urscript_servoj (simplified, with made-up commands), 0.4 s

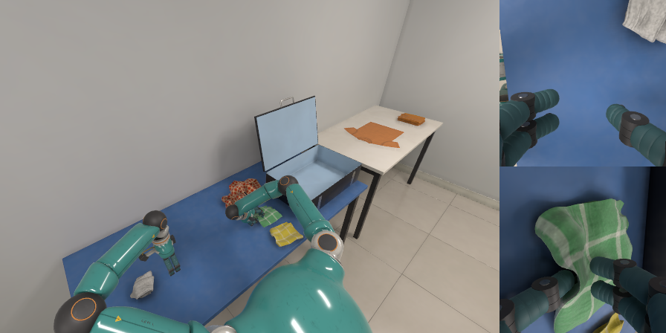R joints 121 54 -111 92 -102 102 -27, 546 -329 28, 0 -75 -66, 0 -66 75, 13, tips 0 -16 145, 12 14 146, -12 14 146. L joints 153 78 -109 111 -61 83 56, 464 203 203, 1 -1 -100, 100 0 1, 40, tips 0 29 146, 12 -28 146, -12 -28 146. Torso joints 366. Base. Camera -150 317 1011, 64 -53 -56, -65 -76 -1
right: servoj([2.1163, 0.9410, -1.9311, 1.6051, -1.7851, 1.7731, -0.4704])
right: rq_move(229)
right: set_thumb([0.000, -0.016, 0.145])
right: set_index([0.012, 0.014, 0.146])
right: set_middle([-0.012, 0.014, 0.146])
left: servoj([2.6646, 1.3537, -1.8968, 1.9356, -1.0673, 1.4407, 0.9849])
left: rq_move(175)
left: set_thumb([0.000, 0.029, 0.146])
left: set_index([0.012, -0.028, 0.146])
left: set_middle([-0.012, -0.028, 0.146])
set_torso([0.366])
set_base([0.000, 0.000, 0.0000])

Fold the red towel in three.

right: servoj([2.1227, 0.9568, -1.9037, 1.6108, -1.7590, 1.7545, -0.4860])
right: rq_move(203)
right: set_thumb([0.000, -0.022, 0.145])
right: set_index([0.012, 0.021, 0.146])
right: set_middle([-0.012, 0.021, 0.147])
left: rq_move(174)
left: set_thumb([0.000, 0.029, 0.145])
set_base([0.000, 0.000, -0.0001])
